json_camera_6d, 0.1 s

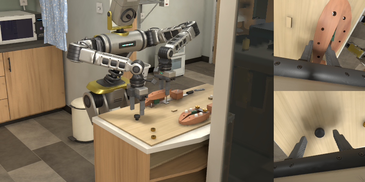R 1 89 1717, 0 94 33, 56 28 -78, 70. L 143 4 1901, -1 94 33, -67 -25 70, 32. Base. Camera 712, 1 -94 -33
{"right": {"position": [0.001, 0.089, 1.717], "rotation": [0.828, -0.184, 0.530, 0.561, 0.276, -0.780], "gripper": 0.070}, "left": {"position": [0.143, 0.004, 1.901], "rotation": [-0.746, 0.214, -0.631, -0.666, -0.252, 0.702], "gripper": 0.032}, "base": [0.000, 0.000, 0.000]}

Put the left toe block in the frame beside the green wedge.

{"right": {"position": [0.001, 0.089, 1.717], "rotation": [0.828, -0.184, 0.530, 0.561, 0.276, -0.780], "gripper": 0.070}, "left": {"position": [0.143, 0.012, 1.904], "rotation": [-0.746, 0.213, -0.630, -0.665, -0.253, 0.702], "gripper": 0.000}, "base": [0.000, 0.000, 0.000]}
